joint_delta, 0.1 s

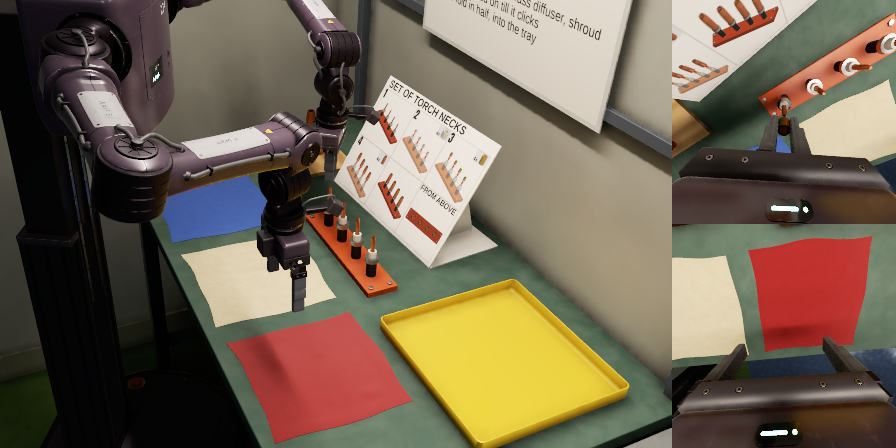R joints 78 60 -92 115 -81 -11 115, 400 -244 161, 0 0 -100, 49 -87 0, 110. L joints 88 44 -106 105 -74 -6 145, 440 183 148, 0 0 -100, -11 -99 0, 16. Torso joints 845. Base. Camera 550 -1287 970, -5 84 -54, 100 8 3

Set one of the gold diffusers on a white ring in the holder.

L488497495491512491493498 B500500500
